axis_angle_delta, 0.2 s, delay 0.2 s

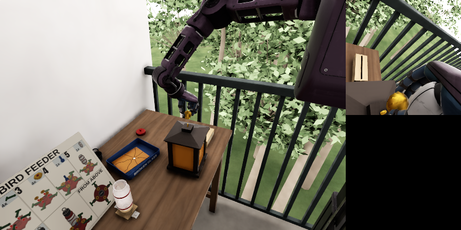R 456 -159 1035, 0 0 -100, -57 -82 0, 22, tips 12 21 104, 20 56 105, 5 56 105, -8 36 47, -18 35 43. Base. Camera 131 436 1450, 47 -71 -53, -84 -54 -4

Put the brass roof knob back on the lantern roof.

position: 0.0 0.2 -0.1; rotation: 0.00 0.00 1.00 48.2; gripper: 0.7; thumb: 0.1 1.9 -0.6; index: -0.2 -1.1 -0.3; middle: 0.1 -1.0 -0.3; ring: 0.0 -0.1 0.0; little: 0.0 0.0 0.0
base: 0.0 0.0 0.0
